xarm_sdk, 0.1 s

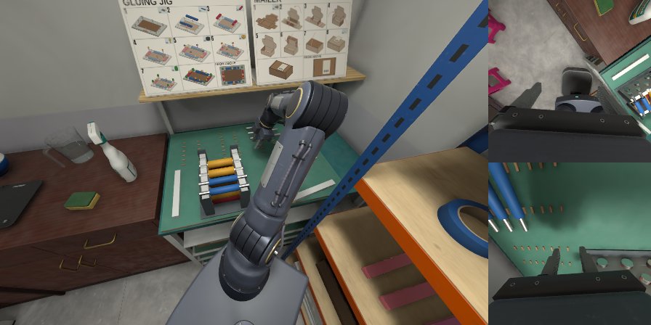R 276 -592 108, 30 10 -95, -69 70 -15, 38. L 458 145 391, 0 0 -100, 0 -100 0, 110. Base. Head -58 49. Camera 13 -67 638, 35 -56 -75, -85 -53 0
right.set_servo_cartesian([276.0, -591.8, 108.0, -171.2, 16.2, -132.9])
right.set_gripper_position(292)
left.set_servo_cartesian([458.1, 145.5, 391.4, -180.0, 0.1, 0.0])
left.set_gripper_position(850)
base.move(0.0, 0.0, 0.0)
head.move(-57.9, 48.9)

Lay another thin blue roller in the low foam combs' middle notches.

right.set_servo_cartesian([282.1, -641.0, 90.1, -168.9, 18.9, -132.4])
left.set_servo_cartesian([458.1, 145.0, 391.5, -180.0, 0.1, 0.0])
base.move(0.0, 0.1, 0.0)
head.move(-57.8, 48.8)
